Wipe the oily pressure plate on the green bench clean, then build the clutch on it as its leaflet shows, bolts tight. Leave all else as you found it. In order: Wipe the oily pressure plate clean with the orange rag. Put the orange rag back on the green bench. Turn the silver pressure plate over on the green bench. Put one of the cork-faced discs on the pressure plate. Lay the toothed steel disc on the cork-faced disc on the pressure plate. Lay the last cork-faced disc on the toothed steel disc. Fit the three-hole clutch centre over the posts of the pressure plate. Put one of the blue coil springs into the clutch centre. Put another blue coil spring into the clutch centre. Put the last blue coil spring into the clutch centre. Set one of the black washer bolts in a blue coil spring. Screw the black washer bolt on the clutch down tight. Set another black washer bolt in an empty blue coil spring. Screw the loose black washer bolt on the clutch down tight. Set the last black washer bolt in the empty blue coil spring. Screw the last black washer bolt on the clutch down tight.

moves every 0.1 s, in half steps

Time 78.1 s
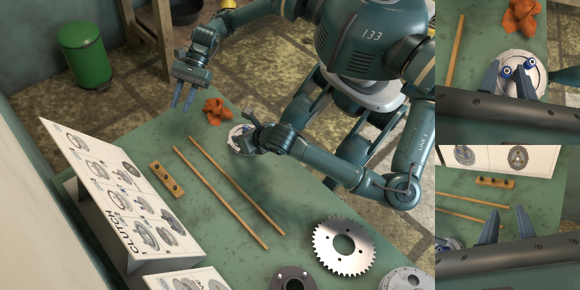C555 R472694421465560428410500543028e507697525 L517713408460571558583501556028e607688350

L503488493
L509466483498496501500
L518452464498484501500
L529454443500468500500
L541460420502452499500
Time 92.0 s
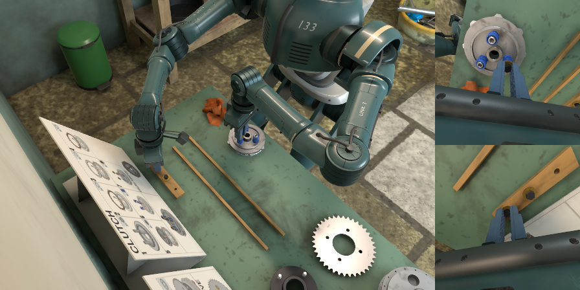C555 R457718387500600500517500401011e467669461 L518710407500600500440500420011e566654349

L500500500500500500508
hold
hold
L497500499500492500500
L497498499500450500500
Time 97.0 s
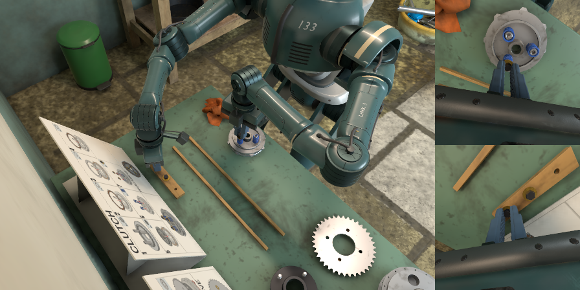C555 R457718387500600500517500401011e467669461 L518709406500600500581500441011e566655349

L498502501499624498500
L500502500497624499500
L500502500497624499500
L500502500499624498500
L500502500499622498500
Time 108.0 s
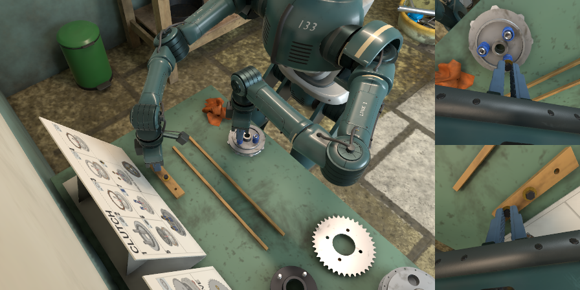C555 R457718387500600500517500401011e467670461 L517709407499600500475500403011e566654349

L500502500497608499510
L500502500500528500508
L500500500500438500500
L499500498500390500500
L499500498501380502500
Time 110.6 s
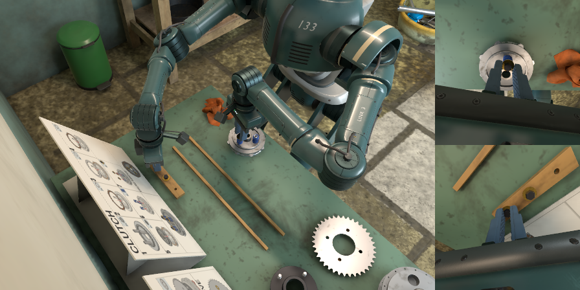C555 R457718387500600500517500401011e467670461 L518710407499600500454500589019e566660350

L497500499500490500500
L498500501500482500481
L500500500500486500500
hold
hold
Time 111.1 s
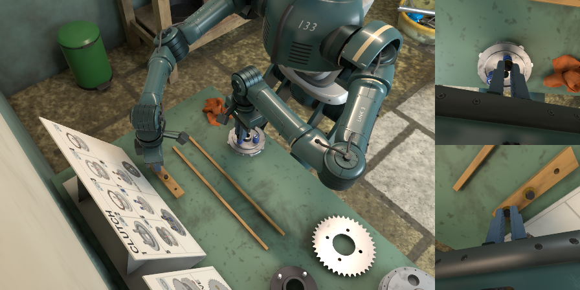C555 R457718387500600500517500401011e467670461 L518709407499600499446500584011e566661350

L500500500502508499500
L500500500500548500500
L500500500499594498500
L500502500497618499500e499484498
L499502498497622499500
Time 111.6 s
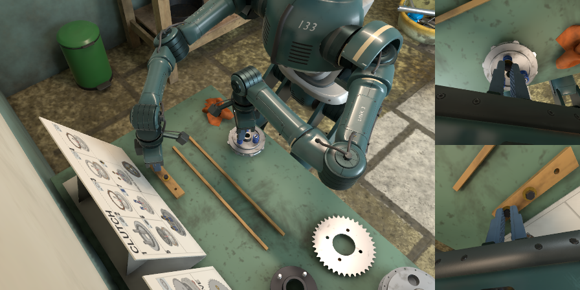C555 R457718387500600500517500401011e467670461 L518710406500600500498500600011e566659350

L499502498497622499500
L499502498499624498500
L499502498499624498500
L499502498497624499500
L499502498497622499500
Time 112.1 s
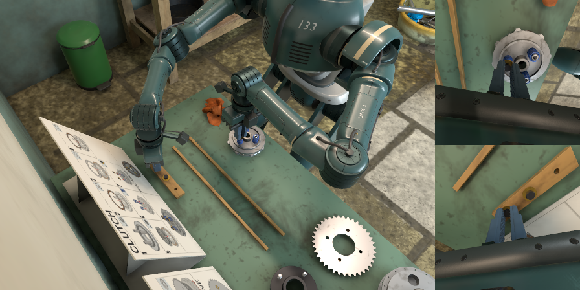C555 R457718387500600500517500401011e467670461 L518710406500600500588500547011e566657349

L499502498497622499500
L500502500497622499500
L500502500497624499500
L500502500499624498500
L500502500499622498500
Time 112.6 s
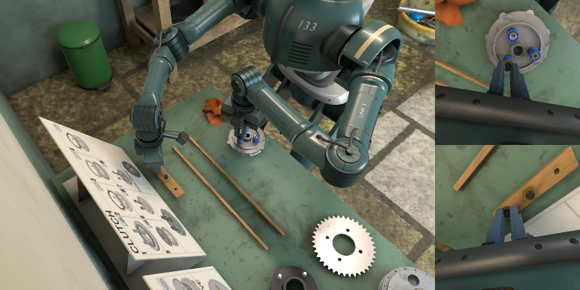C555 R457718387500600500517500401011e467670461 L518710406499600500582500442011e566656349

L500502500499622498500e497488502
L500502500497614499500
L500502500497574499500
L500502500499530498500
hold
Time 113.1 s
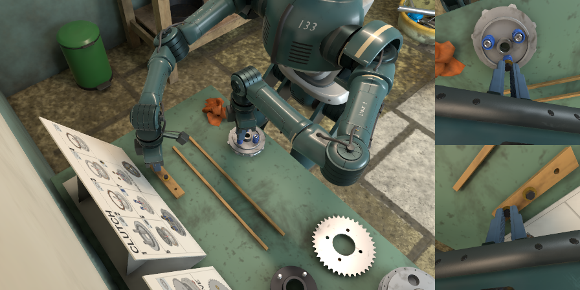C555 R457718387500600500517500401011e467670461 L517710406500600500518500402011e566654349

L500502500500500500500
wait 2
L500508500
L500512500500502500500
L500518500500514500500
L500522500500528500500
L500522500501536497500
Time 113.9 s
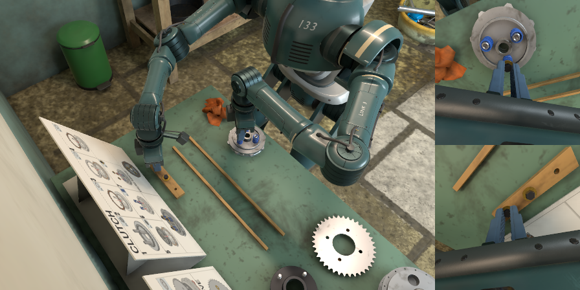C555 R457718387500600500517500401011e467670461 L517710406499600499509499400011e566654349

L500520500501538497500
L500522500499536498500
L500524500500536500500
L500526500500538500500
L500526500499538498500
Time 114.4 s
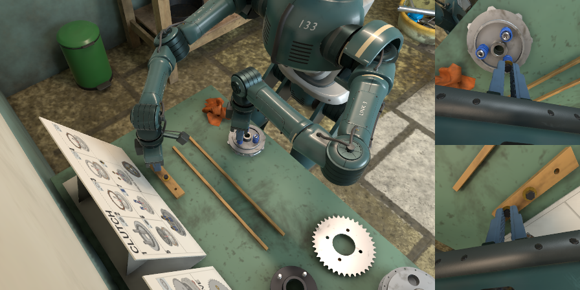C555 R457718387500600499517500401011e467670461 L517710406499600500476499403011e566654349

L500524500499532498500
L500524500499526498500
L501524497501518497500
hold
L501524497500504500500
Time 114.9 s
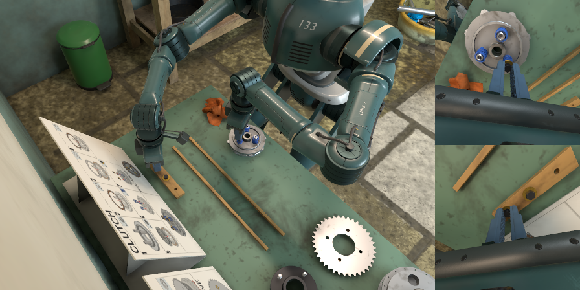C555 R457718387500600499517499401011e467670461 L517710407500600500459500409011e565654349

hold
hold
L502510499
L503500498499502498511
L502496499
hold
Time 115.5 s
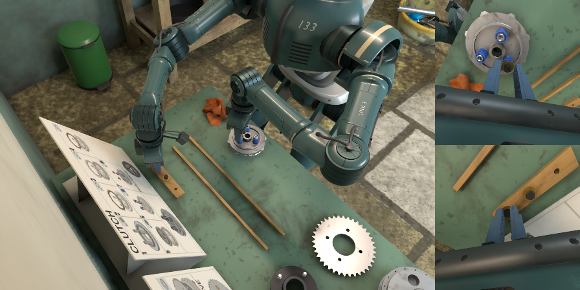C555 R457718387500600500517500401011e467670461 L518710407500600500458500409022e565654349

hold
L499498498500498500500
L500484496501494502500
R500504500 L500470493504486502500
R500486500 L502472487506472506500
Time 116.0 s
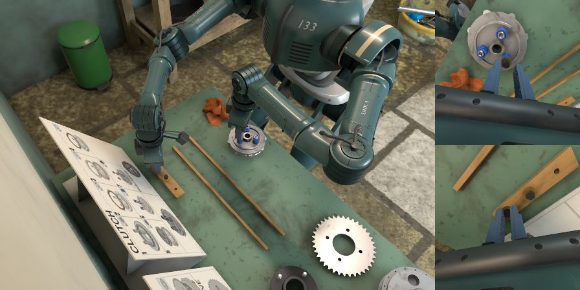C555 R457718387500600500517500401011e467670461 L517706406498600501465501406022e567652349

R504464502500498500500 L502482480510458508500
R518458510500484500500 L502488473513442511500
R536468518500470500500 L502488468517428513500
R556478527500454500500 L502486461523416514500
R572478534502440499500 L504482456525408515500
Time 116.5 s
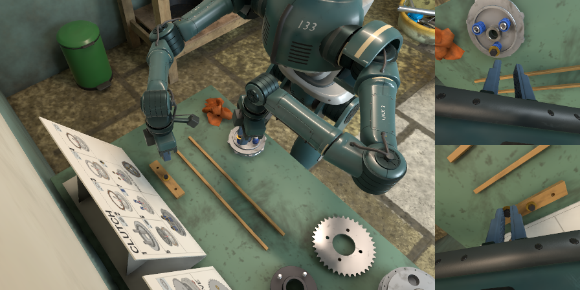C555 R466709391500600499541499409011e464668464 L518702397484598510525514404022e582653344

R588476543502424499500e475482529 L504484451533404513500e598506488
R602476551502412499500e474464527 L504484451538402510500e597504491
R613476556502406499500e477454521 L505484453543402509500e598506500
R618478558502402499500e490464506 L505486453546404507500
R618482558502400499500e498474497 L505486453551408504500
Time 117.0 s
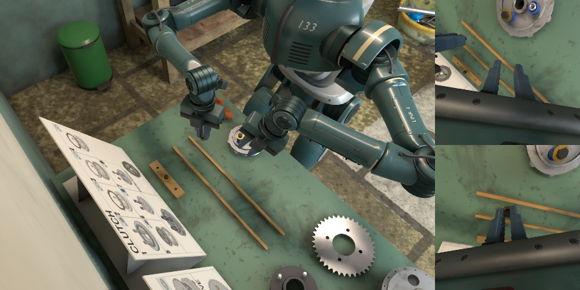C555 R494703404499600499594500467011e459661470 L520698385461590521584544468022e607655343

R615486557502402499500e503470489 L504486451557410501500
R605490551502410499500e508472481 L504486451560412499500
R592494545502420499500 L505488453563416497500
R577496535502434499500 L504490456565424496500
R561500529502448499500 L504490456564430494500
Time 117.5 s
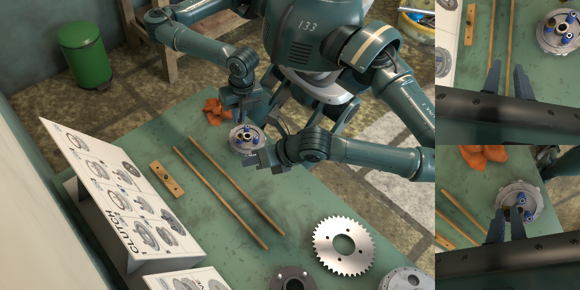C555 R516700415500600499594500533011e461656466 L521695373444577530578538550022e625655347

R540512520502466499500 L504492460557440494500
R523524512500482500500 L504494467551450495500
R509520504500492500500 L502496476540462497500
L502496480531470498500
L501498486520480498500
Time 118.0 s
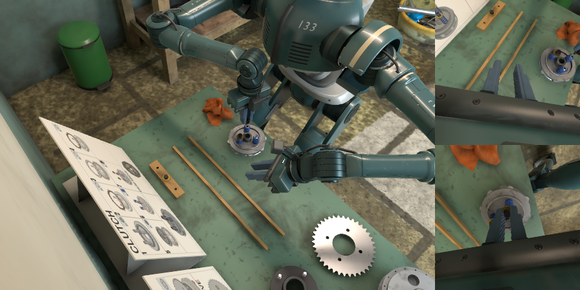C555 R522704418500600500587500549011e463658463 L522693365433566534549505587022e633654351

L499498491511488498500
hold
L500500500
L501500502500500500500
hold
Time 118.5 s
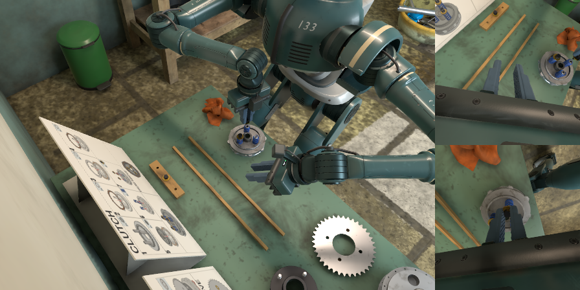C555 R522704418500600500587500549011e463658463 L522693364431565533544500590022e634654351

hold
R502496496
R507494491
hold
hold
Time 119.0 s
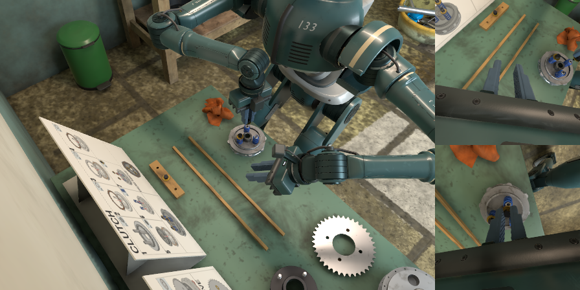C555 R523703417500600500587500549011e463657462 L522693364431565533544500590022e634654351

hold
R502508499
R502516499
R502518499502500499500
R500516500
R500516500
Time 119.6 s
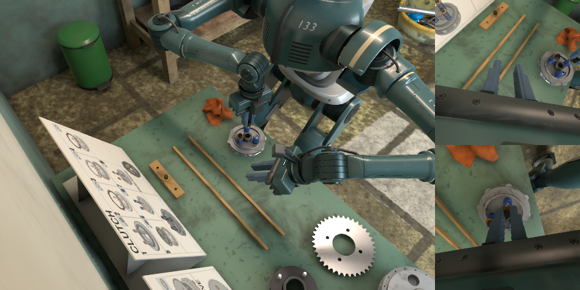C555 R523706417500600500587500549011e464659462 L522693364431565533544501590022e634654351

R501522502 L499502498
R501524502
hold
hold
R500506500
R500494500
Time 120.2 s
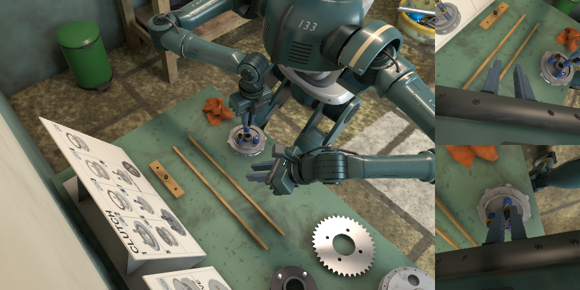C555 R523706417500600500587500549011e464659462 L522693364431565533544501590022e634654351

R500484500
R501478502
R501486502
hold
hold
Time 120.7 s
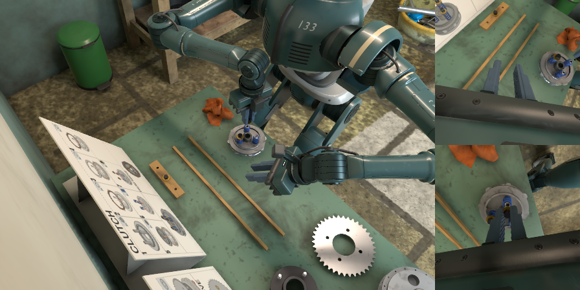C555 R523703417500600500587499549011e463657462 L522693364431565533544501590022e634654351

R500508500
R498516501498500501500
R498518501
R500516500
R500514500
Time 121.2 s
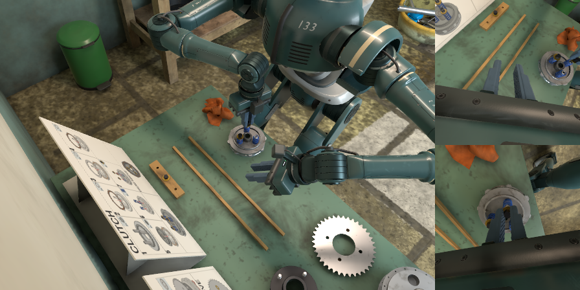C555 R523707417500600500587500549011e463659462 L522693364431565533544501590022e634654351

R500516500
R500512500
hold
hold
R501502502500548500500
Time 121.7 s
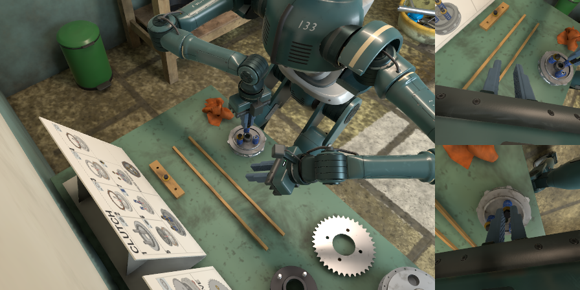C555 R523708417500600500588500547011e463660463 L522693364431565533544501590022e634654351

R501502502500598500500
R501502502500620500500
R500502500500620500500
R500502500500622500500
R500502500500622500500e504520500
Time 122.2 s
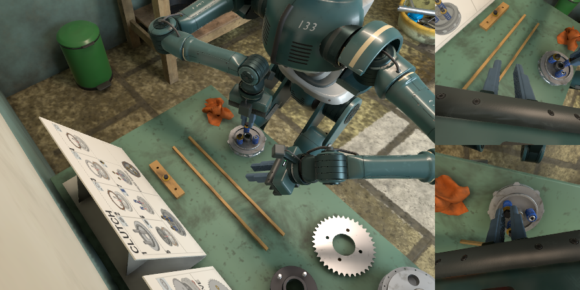C555 R523708417500600500584500446011e464662463 L522693364431565533544501590022e634654351

R500502500500622500500
R500502500499624498500e498494501
R500502500500624500500
R500502500500622500500
R500502500500622500500
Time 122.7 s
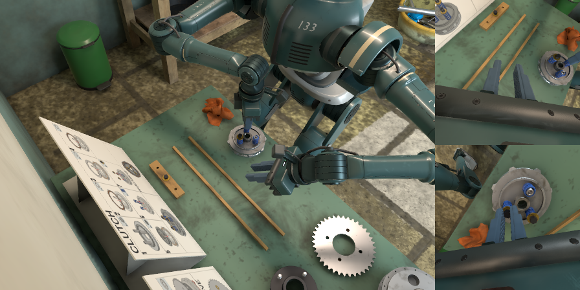C555 R523708417500600500491500400011e464663462 L522693364431565533544500590022e634654351

R500502500500622500500
R500502500500622500500
R500502500500620500500e497494502
R501502502500620500500e496480500
R501502502500622500500
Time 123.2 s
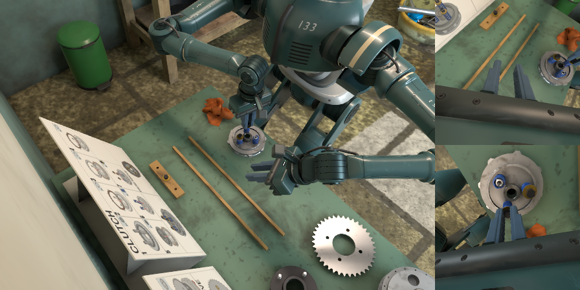C555 R523708417500600500407500462011e464662462 L522693364431565533544501590022e634654351

R501502502500622500500
R500502500500620500500
R500502500500620500500
R501502502500620500500e499508503
R501502502500622500500e499484498
